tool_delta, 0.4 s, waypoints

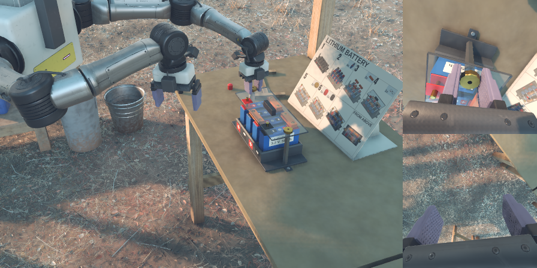R -78 625 1019, 7 100 4, 95 -5 -31, 94. L 166 846 1459, 0 100 0, 90 0 44, 29. Base. Camera 1843, -2 58 81, 100 3 0

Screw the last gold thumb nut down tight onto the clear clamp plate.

R500500500 L500500500500500571471 B500499500
